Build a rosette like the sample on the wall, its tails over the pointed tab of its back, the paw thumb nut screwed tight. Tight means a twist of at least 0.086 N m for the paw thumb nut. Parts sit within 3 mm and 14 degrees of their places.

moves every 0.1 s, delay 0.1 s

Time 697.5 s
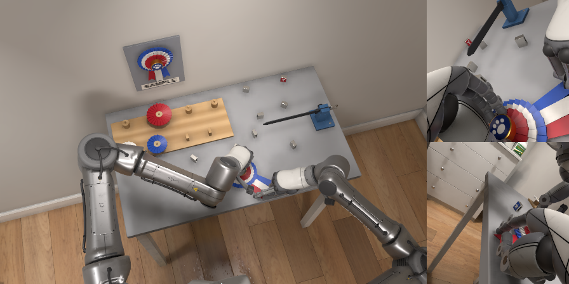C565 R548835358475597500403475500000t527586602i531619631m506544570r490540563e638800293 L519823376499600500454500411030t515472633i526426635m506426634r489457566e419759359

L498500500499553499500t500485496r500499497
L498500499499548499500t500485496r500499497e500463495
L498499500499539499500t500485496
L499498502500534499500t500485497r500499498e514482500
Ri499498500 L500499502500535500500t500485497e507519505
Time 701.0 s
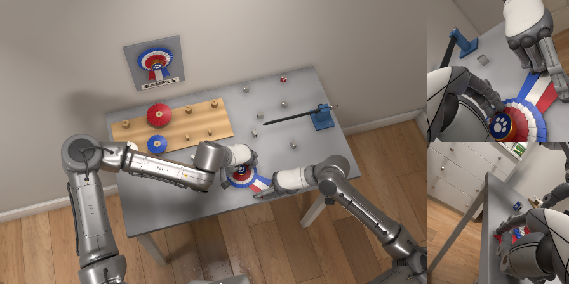C565 R548835358475597500403475500000t527586602i531618631m506544570r490540563e638800293 L519823376498600499414498449051t513483634i526416635m507416635r489457571e411755357

L501499500502446500500e537513511
L500499499501445500500
L500499499501454501500
Ri500498500 L500499499501475502500
hold
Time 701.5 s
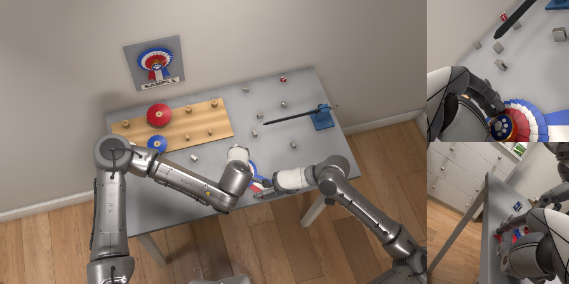C565 R549835358475597500403475500000t527586602i531619631m506544570r490540563e638800293 L519823376501600499498499400051t513483634i526416635m507416635r489457571e428764361

hold
Ri499498501 L498499499501500500500
Ri499497501 L499499499
hold
Ri500498501
Ri500497501 Lt500499500m500501500
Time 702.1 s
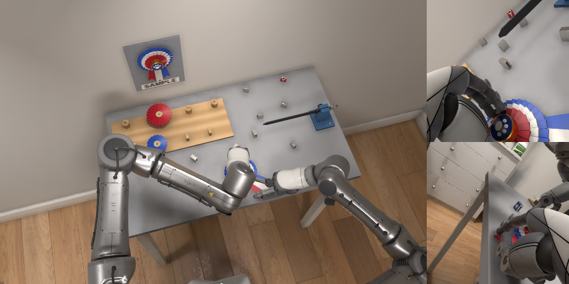C565 R548835358475597500403475500000t527586602i531619631m506544570r490540563e638800293 L519823376500600500500500400051t513483634i526416635m507416635r489457571e431764361

Lt501496500i500504500m500504500
Ri500497501 L500499500t501492500i500507500m500507500
L500499500500501500500t502490500i500510500m500510500
Lt502489500i500511500m500511500
Lt500498500i499501500m500501500
Ri499497502 Lt500493498i499502499m500501499r500500498
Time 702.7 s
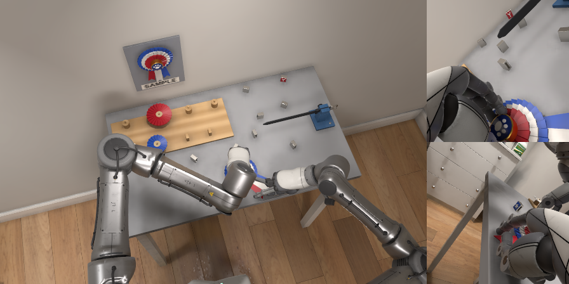C565 R548835358475597500403475500000t527586602i531619631m506544570r490540563e638800293 L519823376500600500499500400032t514474634i526426635m507426636r489457571e431764361

L499500499500501500500t501486496i498504498m499504497r500500497
L499500499500504500500t501485496i499507499m499506498r500500497e497498501
Ri500498501 L499500499500520500500t501485497i499509499m500508498r500500497e481495499
L499499499500540500500t500487497i499509498r500500497
Ri500499500 L498499499500551499500t500486497i499510498m500508498r500500497
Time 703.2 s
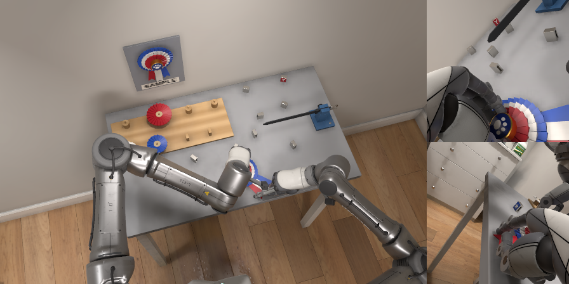C565 R549835358475597500403475500000t527586602i531619631m506544570r490540563e638800293 L520823376499600500478500403030t515471633i526425635m507426635r489456568e428762361

L498499499500554499500t500486497i499509498r500500497e460491490
L498500499499553499500t500485496r500499497
Ri500498501 L499499499499552499500t500485496r500499497
L499499500499547499500t500485496r500499497e500461496
L499499501499540498500t500486496
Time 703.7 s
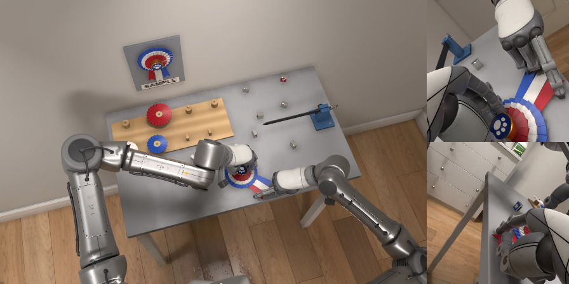C565 R549835358475597500403475500000t527586602i531619631m506544570r490540563e638801293 L519824376498600500410498457030t515472634i526426635m506426635r489456563e411755357

L499499501500536499500t500486497r500499498e513487502
Ri500499500 L500499500500538499500t500486497e510528507
L500499499499544500500t499486497r500498499
L499499499499548500500t499485496
Ri499498500 L500499498499552500500t499485496
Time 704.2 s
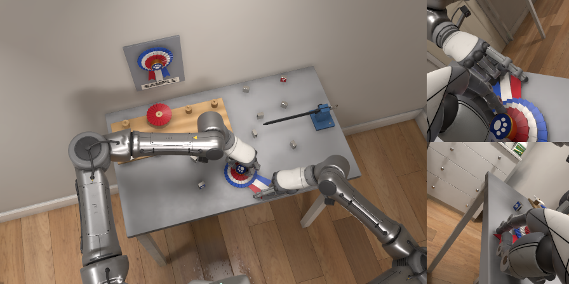C565 R548835358475597500403475500000t527586602i531619631m506544570r490540563e638800292 L519823376499600501409499541030t515472634i526426635m506427635r489454560e416754358

L500499497499554500500t499485496
L500499498499554501500t499485496e558511505
Ri499497501 L500499498499544501500t499485496
Ri499496502 L500499498499523501500t499485496
L499499498t499485496
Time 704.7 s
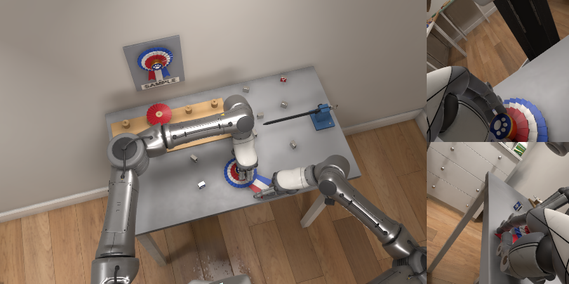C565 R549835358475597500403475500000t527586602i531619630m506544570r490540563e638800293 L519823376501600500474500596030t515472634i526426635m506427635r489453560e439764362

Ri500496502 Lt499486496
Lt498485496
Lt498485496
Ri500498501 L500499499t498485496
L500499499t498485496
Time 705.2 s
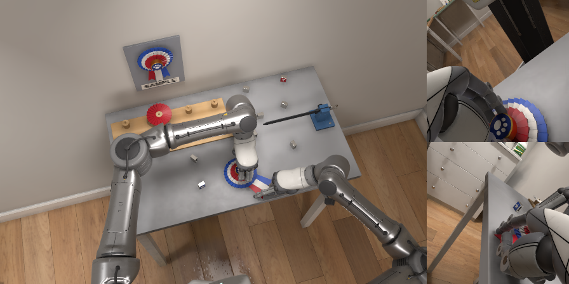C565 R548835358475597500403475500000t527586602i531618631m506544570r490540563e638800293 L519823376500600500475500597030t515472634i526426635m506427635r489453560e441764362

Lt498485496
Lt498485496
Lt498485496
Lt498485496
Lt498488497i499507498m500505498
Lt499496499i500503499m500502499
Lt500501500i500499500m500499500
hold
L499499499i500499500m500499500
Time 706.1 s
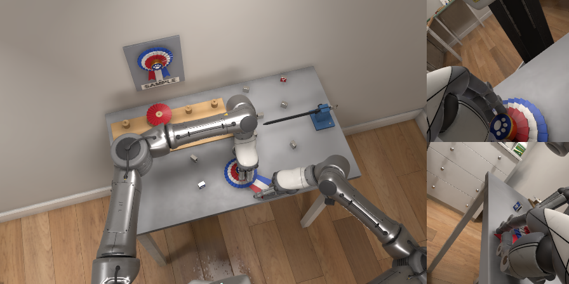C565 R548835358475597500403475500000t527586602i531619631m506544570r490540563e638800293 L520823376500600500475500597032t515473634i526425635m506426635r489453560e442764362

L499498499500499500500t500501500i500499500m500499500
Ri499498500 L499498499500495500500t500502500i500497500m500497500
L499498499500479500500t499507500i500493500m500493500r500501503
L499499499500460500500t499508500i500493500m500492500r500501505e462496500
Ri500497501 L498499499500450499500r500501506
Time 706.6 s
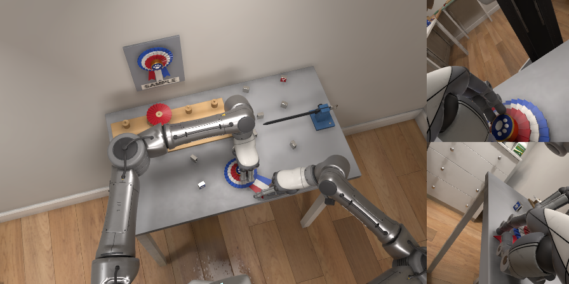C565 R549835358475597500403475500000t527586602i531619631m506544570r490540563e638800293 L520823376499600500461500592039t514476634i526421635m506422635r489453561e438764362

L498498499501447498500r500501506e452484494
Ri500497501 L499498499501450499500r500501505
L499498499500454498500r500502504e473465491
Ri500497501 L499499499500457498500
L499499498501461498500r500501502e486478493
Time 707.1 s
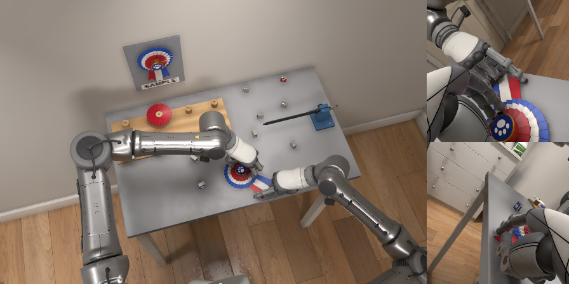C565 R548835358475597500403475500000t527586602i531618631m506544570r490540563e638800292 L520823376497600500405498532050t513482634i526416635m506416635r489455569e416751358

L499499497501464498500e485508497
Ri500496502 L499500497500461499500
L499500499500455499500
Ri499497502 L500498499501449499500
Ri499498501 L501498499502446499500
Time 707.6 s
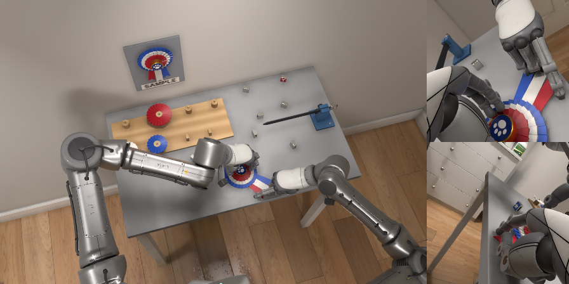C565 R548835358475597500403475500000t527586602i531617631m506544570r490540563e638800293 L519823376498600498414498449051t513483634i526416635m506416635r489457571e411754357

L501499500502446500500
L500500500501446501500e548507509
Ri500499500 L500499499501454501500
L500498498502475501500
hold
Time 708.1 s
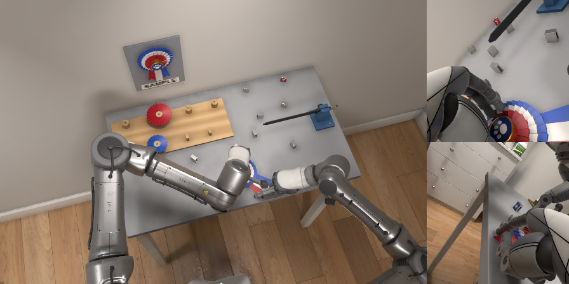C565 R549835358475597500403475500000t527586602i531618631m506544570r490540563e637799292 L520823376501600499494499400051t513483634i526416635m506416635r489457571e429761361

hold
hold
L499500500t500498500i500503500m501502500
Lt501494500i500506500m501506500
L499500499t501491500i500509500m500509500
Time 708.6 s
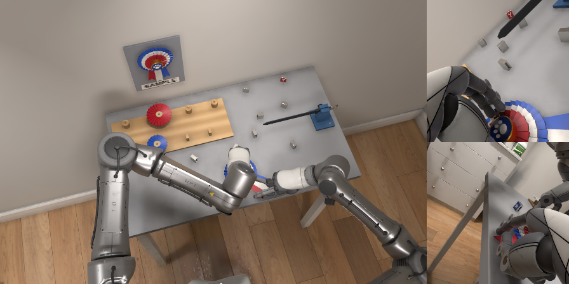C565 R549835358475597500403475500000t527586602i531618631m506544570r490540563e637799292 L520823376500600500500500400050t513482634i526417635m506416635r489457571e432762361

L499500499t502489500i500510500m500511500
L499500499500501500500t501491500i500505500m500505500
Lt500502500i500505500m500499500
L499500499500501500500t500496499i499502499m500502499r500500499
L499501499500506500500t501490497i499505498m500506498r500500497
